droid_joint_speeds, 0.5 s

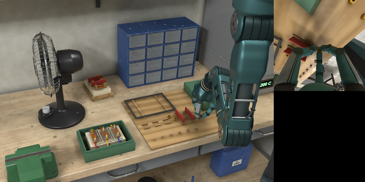R joints 56 -14 125 19 -76 152, 261 -206 51, 0 0 -100, -89 45 0, 10, tips 0 -13 152, 11 6 152, -12 7 152. Torso joints 824. Base. Camera -112 836 833, 48 -70 -53, -82 -57 2

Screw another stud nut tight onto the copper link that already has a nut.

[-0.34, 0.16, 0.34, 0.35, -0.71, -0.33, 1.00, 0.000, 0.000, 0.000, 0.000, 0.000, 0.000, 0.000, 0.000, 0.000, 0.000, 0.000, 0.000, 0.000]
